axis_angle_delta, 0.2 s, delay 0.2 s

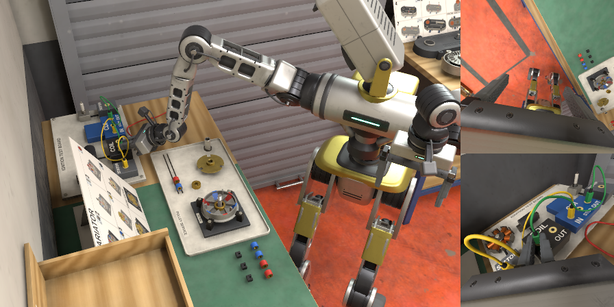R 248 -710 74, 21 -86 -47, -97 -23 -1, 12. L 372 156 387, 0 0 -100, 0 -100 0, 110. Base. Camera 1165 158 1096, -67 -35 -66, -46 89 0

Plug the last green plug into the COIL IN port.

right position: -0.1 -0.1 -1.9; rotation: 0.97 0.26 0.00 1.8; gripper: 0.0
left position: 0.1 -0.3 0.0; rotation: 0.88 0.46 0.07 0.2
base: 0.0 0.0 0.0
